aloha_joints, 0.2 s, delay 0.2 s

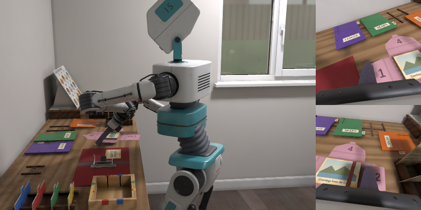R joints 16 17 -19 110 -158 76 2, 559 -144 18, 62 27 -74, 40 -92 0, 0. L joints 77 26 -107 119 -149 94 116, 470 115 20, 63 17 -76, 26 -96 0, 0. Torso joints 359. Base. Camera -606 1557 602, 44 -87 -21, -89 -45 0
[1.346, 0.454, -1.868, 2.079, -2.595, 1.641, 2.024, 0.00, 0.286, 0.295, -0.326, 1.914, -2.758, 1.333, 0.043, 0.00, 0.359, 0.000, 0.000, 0.000]

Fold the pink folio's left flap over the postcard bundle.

[1.372, 0.403, -1.784, 2.035, -2.486, 1.688, 2.005, 0.00, 0.287, 0.293, -0.330, 1.893, -2.758, 1.332, 0.040, 0.00, 0.358, 0.000, 0.000, 0.000]
